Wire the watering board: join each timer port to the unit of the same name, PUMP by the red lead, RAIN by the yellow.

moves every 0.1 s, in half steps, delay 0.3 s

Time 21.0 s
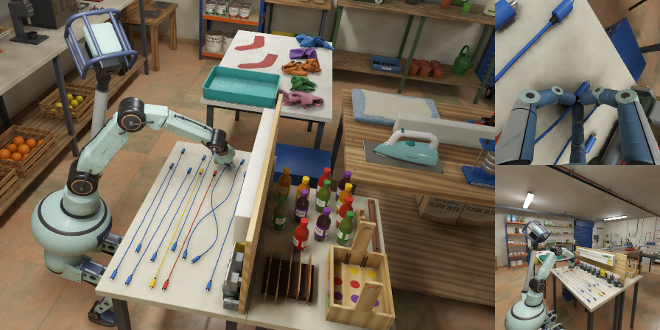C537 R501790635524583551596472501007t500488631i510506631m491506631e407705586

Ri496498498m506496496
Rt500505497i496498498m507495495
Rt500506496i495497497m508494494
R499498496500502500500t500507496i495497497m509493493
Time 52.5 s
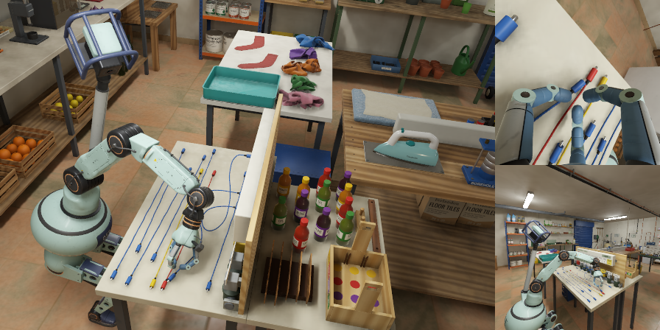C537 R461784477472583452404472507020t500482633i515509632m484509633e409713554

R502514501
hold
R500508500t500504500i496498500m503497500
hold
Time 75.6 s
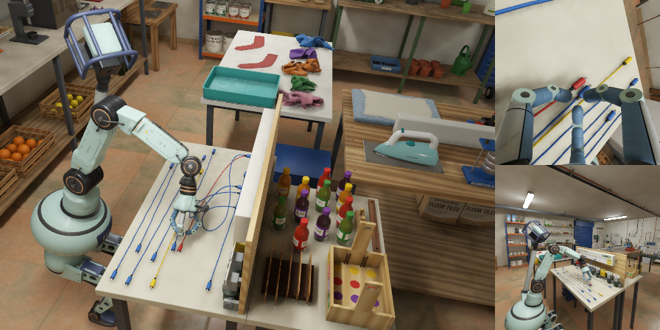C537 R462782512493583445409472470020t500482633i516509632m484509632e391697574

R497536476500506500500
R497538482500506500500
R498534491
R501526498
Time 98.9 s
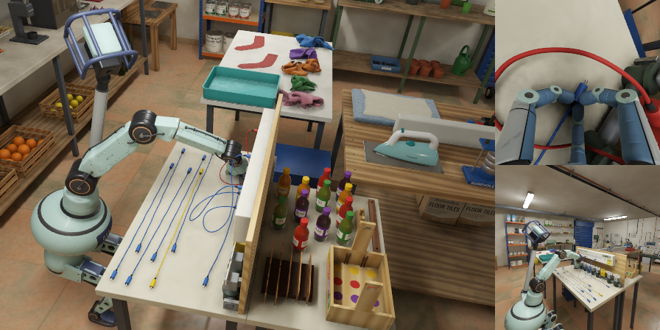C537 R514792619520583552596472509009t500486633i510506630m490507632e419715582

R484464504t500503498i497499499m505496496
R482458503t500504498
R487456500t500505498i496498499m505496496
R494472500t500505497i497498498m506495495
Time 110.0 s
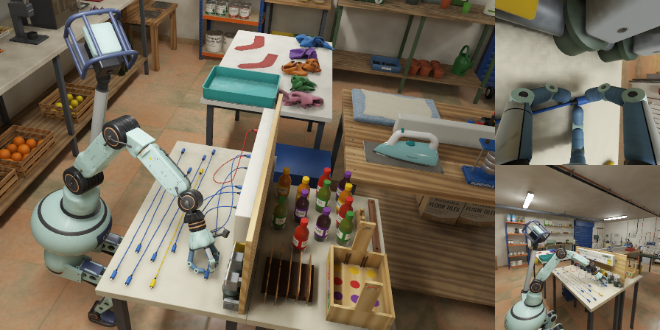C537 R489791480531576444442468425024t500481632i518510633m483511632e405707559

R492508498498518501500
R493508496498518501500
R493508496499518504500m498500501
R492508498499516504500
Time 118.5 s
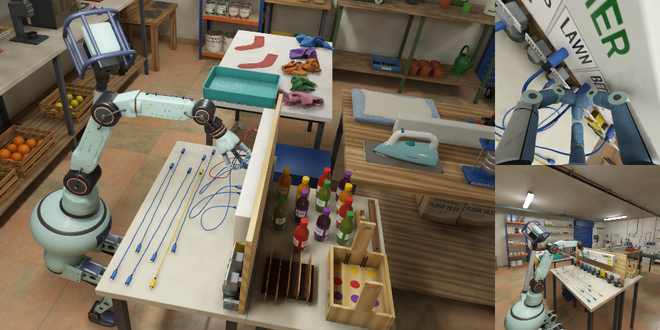C537 R514735561562577486519468407000t500490634i503502630m491505634e391696578

R500502500
hold
Rm524486476
Rt500517487i485491486m522487479
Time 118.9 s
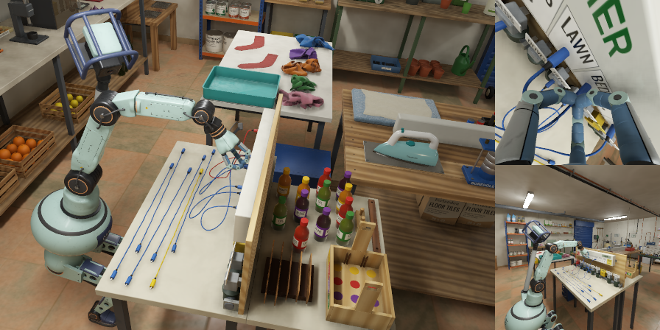C537 R514736561562577486519468407000t500491634i503502630m491506635e389695578

Rt500511490i491494490m516490484
Rt500500496i503501498m503497493
Rt500492499i511506502m494502498
Rt500491500i512506503m492503499
Rt500492501i510506504m492504500
Rt500497500i506504502m496502500
Ri502501501m499501500
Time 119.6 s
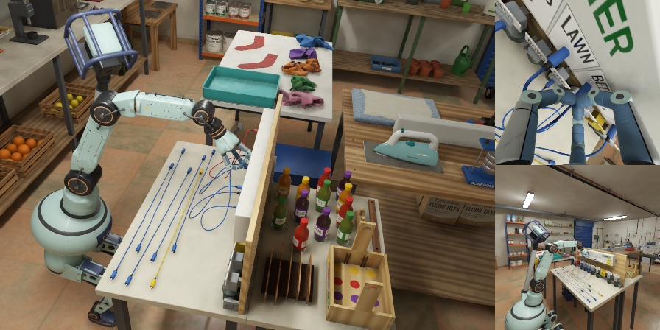C537 R514736561562577486519468407003t500489632i506504629m491506632e389695578

R500498500
R498492499
R496486499
R494476500
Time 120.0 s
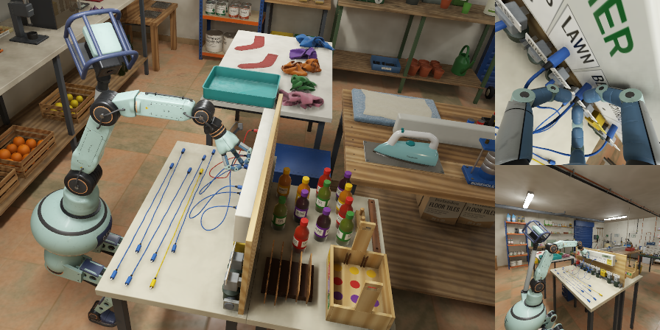C537 R514736561562577486519468407020t500482632i515509632m484509632e389695578

R489470501
R466476500502504501500
R439488494504512501500t500505500i495497500m504498500
R414502481508526502500
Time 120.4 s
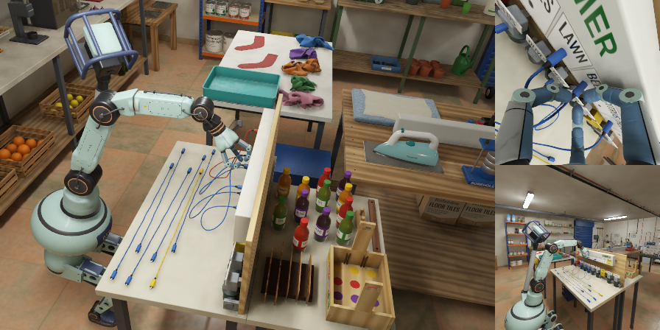C537 R513732561563577486519468407020t500482632i515509633m484509632e388695578

R400516464509538505500t500505500m504497500
R400530450511548505500t500504500i497498499m504497500
R409542440511554505500t500503498i494497496m505497497
R417550434509558505500t500501500i499499500m502499500
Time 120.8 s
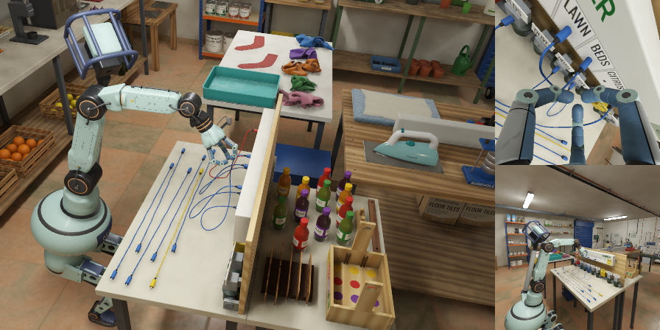C537 R498731558560578481506472404012t500486632i512507633m487508632e377691580

R424556432507558504500t500503498i494497497m505497497
R434560433505558504500t500499501i501501501m499500501
R441566430503560503500i502501501
R446572428501560504500m498501502
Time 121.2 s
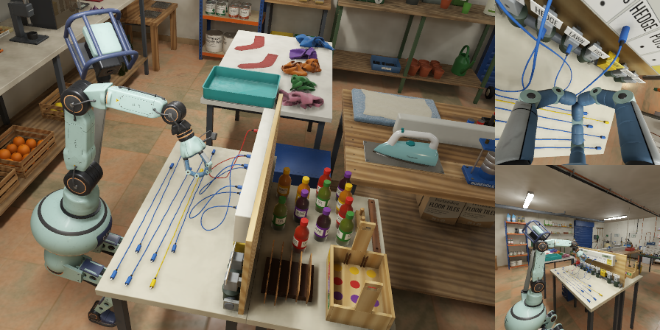C537 R478740544547581466468479408004t500489632i508505631m491505631e364688582

R453576428500560506500t500500501
R461584428498558508500
R467590430497554510500t500494500i506503500m495504500
R476590441497546510500t500493500i506504500m494504500
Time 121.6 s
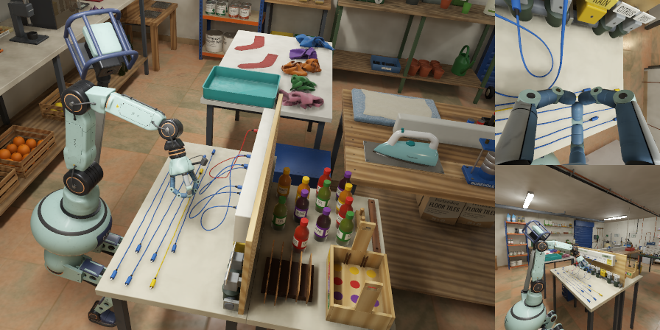C537 R464755528527583452432481430006t500489632i509505632m491505632e365688583

R485584454497536510500
R492564471496522507500
R498542485497510503500
R499522496
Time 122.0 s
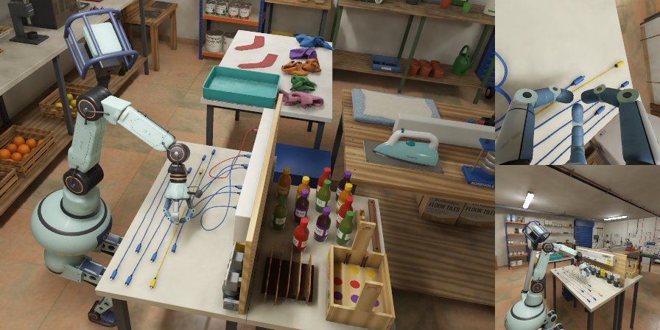C537 R458772516504584446413476456014t500485632i513507632m487507632e378691579

R501506498499500502500
R500500500
hold
hold
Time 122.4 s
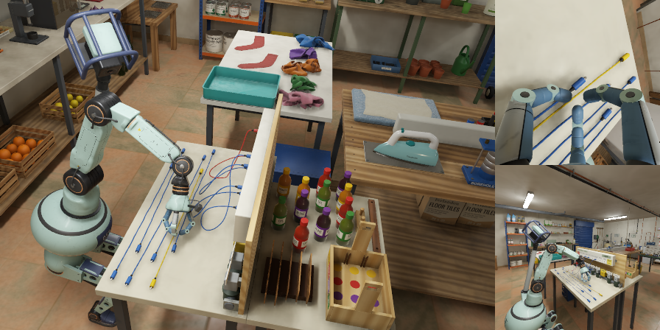C537 R456782511495583444410472467020t500482633i515509632m484509633e386694575

hold
R499512489
R499526477
R497536476
R497538482
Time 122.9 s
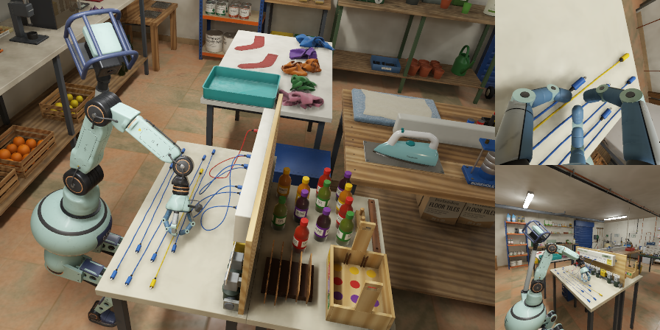C537 R456782511495583444410472466020t500482633i515509632m484509633e386694575

R498532491
R501526498
R500514500
hold
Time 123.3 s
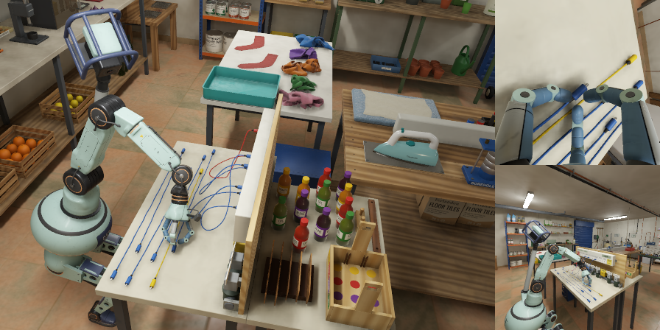C537 R456790507495583444410472466020t500482633i515509632m484509633e390696573

Rt500505500i496498500m503497500
hold
Ri496498500
Rt500504501i500500501m503497501
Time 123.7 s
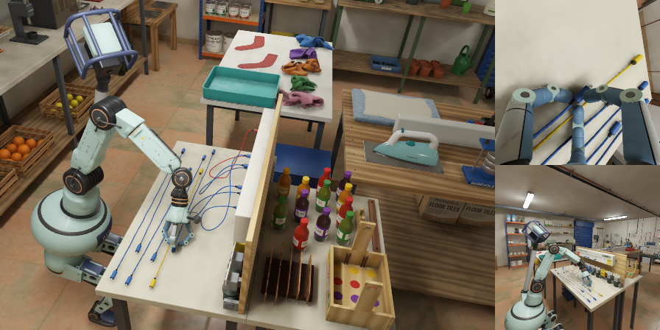C537 R456792507495583444410472466019t500483632i515509632m485510632e391697573

Rt500504501m503497501
Rt500499500i500499500m500499500
Rt500504497i494496497m505496497
Ri493496496
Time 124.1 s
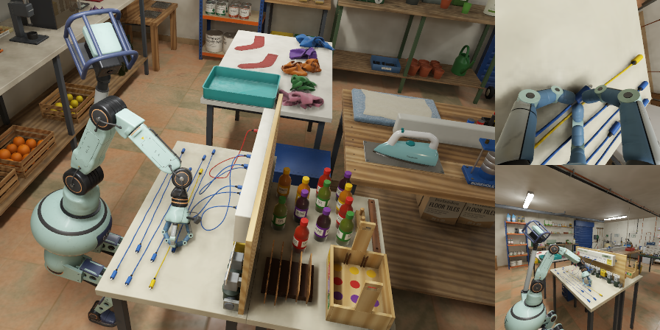C537 R456792507495583444410472466012t500488633i514508633m489507632e391697573

hold
hold
R501498498i497498500
R501490498
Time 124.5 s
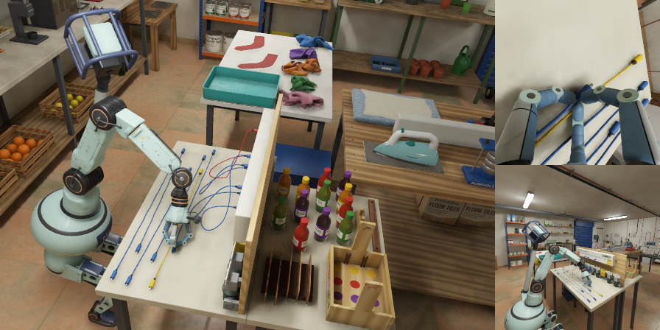C537 R456792507495583444410472466008t500489632i512506631m491506632e391697573

R500478500t500504498i498499501m504497497
R500466500t500504497i497498499m505496496
R500458500t500505497i497498499m506496496
R500456500t500505497i497498499m507495495
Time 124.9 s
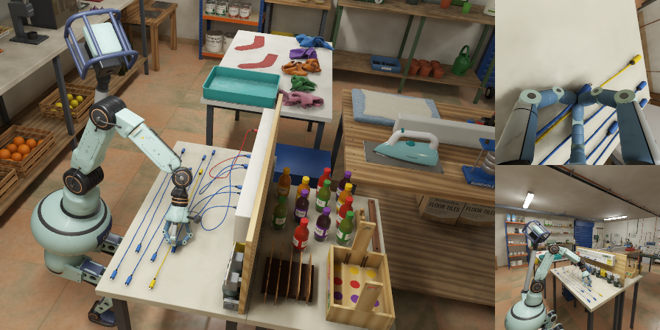C537 R456790506495583444410472466005t500489632i509505630m491506632e391697573

R500464500t500506496i497498498m507494494
R500482500t500507496i496498498m508494494
Ri495497497m509493493
hold
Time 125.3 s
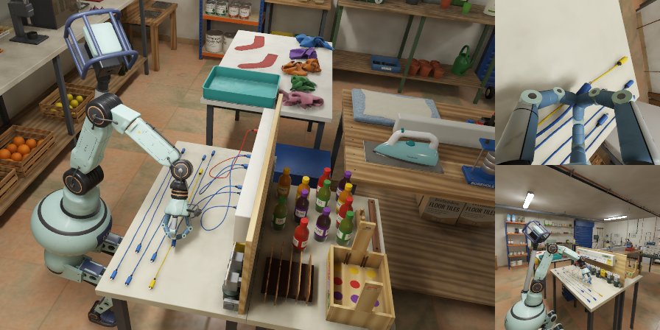C537 R456782506495583444410472466002t500490632i506503629m492507632e387695574

Rt500508495i494496496m510492492
R499486502501498498500t500509494i493496495m511492491
R500462508501492496500m512491490
R503444518502480494500t500510493i492495494m513491489
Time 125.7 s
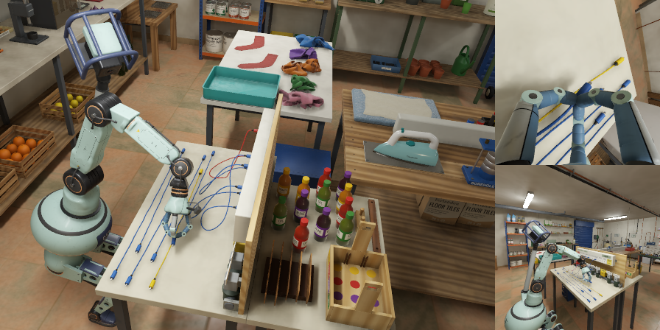C537 R456780506495583444410472466001t500491632i505503629m492507633e387695574

R509438526502462492500
R516444530502450492500t500511492i491494493m514490488
R525456535502446494500t500512492i490494492m515489487
R535474536501444496500t500512491i489493491m515489486
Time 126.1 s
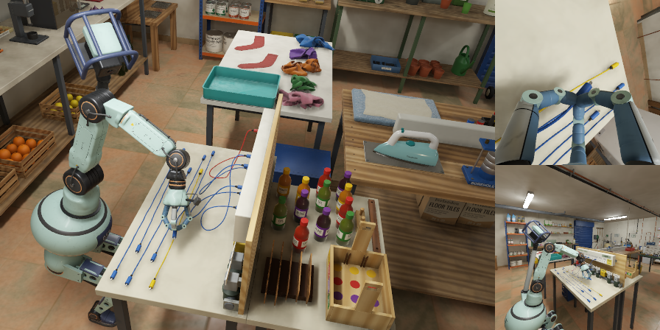C537 R457772509504583445414475456001t500491633i505503629m492507633e381692577

R543490531501444498500t500513490m516488485
R546504528500446500500t500514490i488493490m517488484
R549514523499446502500t500514489i487492489m517488483
R551520519498444501500t500515489m518487483
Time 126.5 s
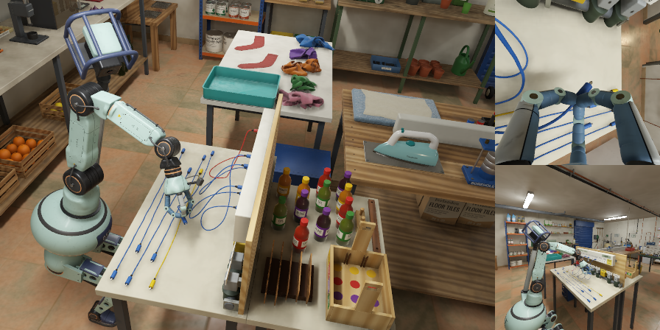C537 R464763517529583452438478425001t500491633i505503629m492507633e370689582

R552526513496444501500t500515488i486491488m519487482
R557528511496444501500i486491487m519486481
R562530508494444498500t500516487i485490486m520486480
R566528503493448496500m521486479
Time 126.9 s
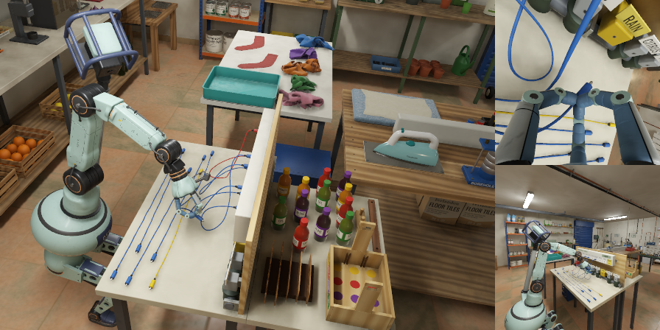C537 R475767522545583466474476407001t500492633i505504630m492507634e373690581

R565522498493456494500t500517486i484490485m521485478
R559514497495470494500
R550506494497486497500
R533502495t500516487i485491486m520486480
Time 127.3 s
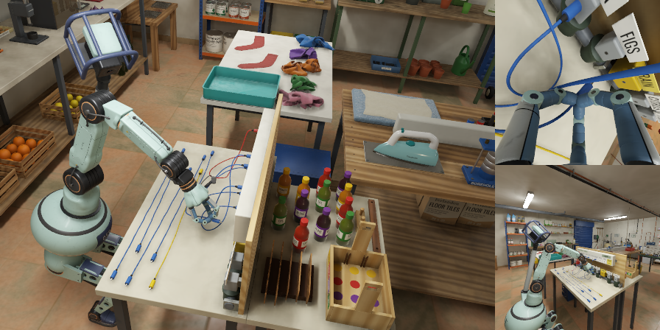C537 R487772524555581480508472404000t500492633i505504630m492507634e382693576

Rt500513490i489493491m516488485
R502498501
hold
hold
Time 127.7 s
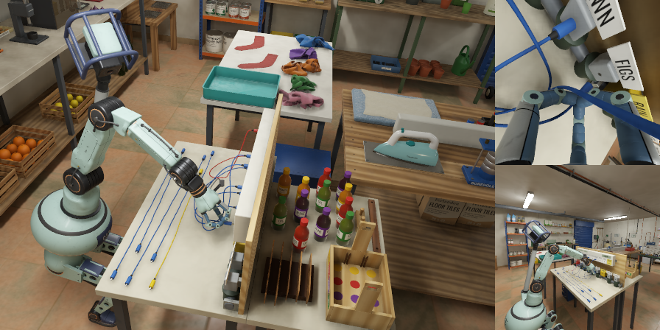C537 R499774523558580486520469407000t500492633i505504630m492507634e390696571

R510498501501502498500
R521496500
R521498500499502498500
R517500499
